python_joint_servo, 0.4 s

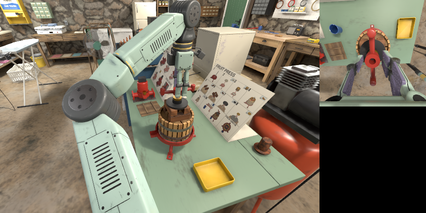R joints -60 112 67 78 72 115 28, 722 153 302, 1 0 -100, -82 -58 -1, 50. Torso joints 597. Base. Camera 237 33 564, 75 31 -58, 38 -92 0
arm.servo_j([-1.041, 1.949, 1.169, 1.361, 1.254, 2.012, 0.488])
arm.gripper.move(0.050)
torso.move(0.597)
base.move(0.000, 0.000, 0.000)

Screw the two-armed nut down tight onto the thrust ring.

arm.servo_j([-1.029, 1.952, 1.173, 1.366, 1.249, 2.007, 0.453])
arm.gripper.move(0.056)
